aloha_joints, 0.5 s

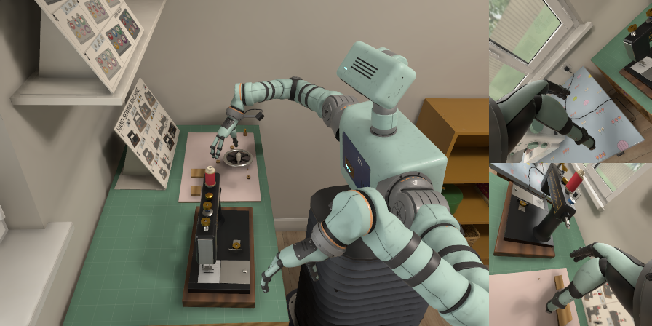R joints 19 79 3 125 105 -79 28, 442 -305 193, 0 1 -100, 82 58 0, 81, tips 12 -11 103, 20 89 104, 5 89 105. L joints 15 93 31 125 122 -107 74, 413 362 343, 0 0 -100, -100 0 0, 81, tips 13 10 103, 18 -89 104, 3 -90 105. Torso joints 188. Base. Camera 604 809 966, -16 -79 -59, -98 18 3
[0.257, 1.624, 0.545, 2.186, 2.132, -1.861, 1.296, 1.00, 0.013, 0.010, 0.103, 0.018, -0.089, 0.104, 0.003, -0.090, 0.105, 0.328, 1.374, 0.045, 2.184, 1.832, -1.384, 0.493, 1.00, 0.012, -0.011, 0.103, 0.020, 0.089, 0.104, 0.005, 0.089, 0.105, 0.188, 0.000, 0.000, 0.000]

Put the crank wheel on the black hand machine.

[0.259, 1.625, 0.535, 2.186, 2.125, -1.855, 1.294, 1.00, 0.013, 0.010, 0.103, 0.018, -0.089, 0.104, 0.003, -0.090, 0.105, -0.068, 1.199, 0.342, 1.991, 2.003, -1.431, -0.136, 1.00, 0.012, -0.011, 0.103, 0.020, 0.089, 0.104, 0.005, 0.090, 0.105, 0.189, 0.000, 0.000, 0.000]
